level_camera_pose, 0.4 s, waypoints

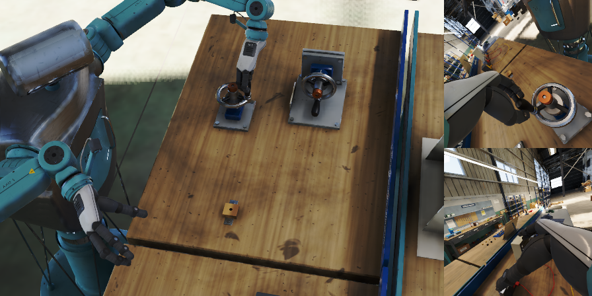R -243 1066 723, 84 49 -21, -14 -18 -97, 96, tips 15 -12 123, 21 106 124, 4 106 125. L -17 1347 1438, 0 100 1, 31 -1 95, 29, tips 15 -25 124, 24 -68 126, 7 -68 125. Base. Camera 1507, -5 75 66, 100 7 0
R439767431584549479486482403096t500500500i500500500m500500500 L496837609500600501531499595029t500500500i500500500m500500500 B500500500

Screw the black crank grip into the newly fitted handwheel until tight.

L496837609499600500449499586029t500501500
